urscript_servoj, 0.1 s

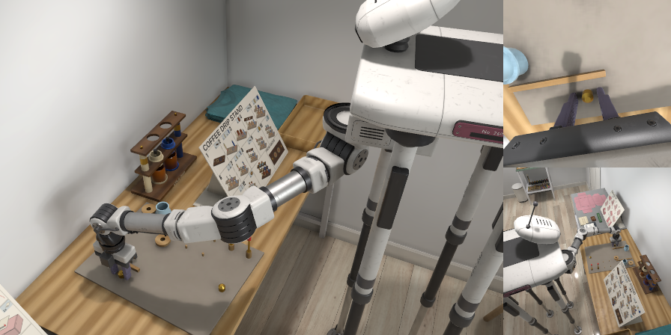R joints -59 85 106 63 87 74 95, 802 294 23, 0 0 -100, -99 17 0, 36. Torso joints 685. Base. Camera 217 1004 1126, 20 -74 -64, -96 -28 1
servoj([-1.0247, 1.4860, 1.8463, 1.1061, 1.5229, 1.2917, 1.6510])
rq_move(171)
set_torso([0.685])
set_base([0.000, 0.000, 0.0000])

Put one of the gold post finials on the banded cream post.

rq_move(255)
